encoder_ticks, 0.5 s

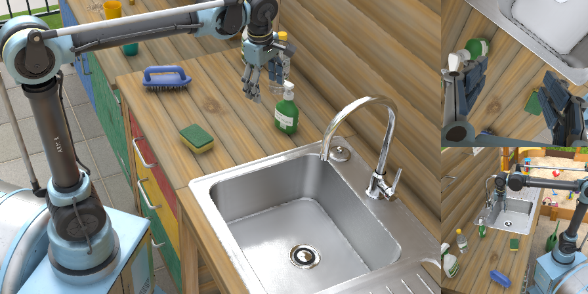R joints -47 -3 92 0 82 70, 639 402 1042, 9 10 -99, -39 -91 -12, 84. Camera 1008 -882 2003, -27 70 -66, 93 36 0
1515,2017,3098,2043,2980,2843,84

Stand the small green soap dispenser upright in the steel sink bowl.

1444,2130,3149,2034,2959,2972,82
